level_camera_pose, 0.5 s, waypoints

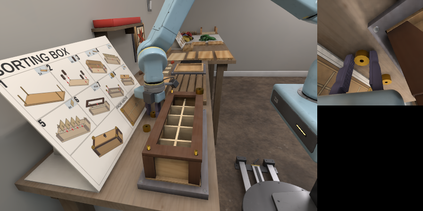R -28 301 526, 0 100 0, 81 0 -58, 29. Base. Camera 297, -3 46 89, 100 7 0
R493575381500600500581500442029 B500500500

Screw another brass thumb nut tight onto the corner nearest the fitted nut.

R493575381500600500581500442000
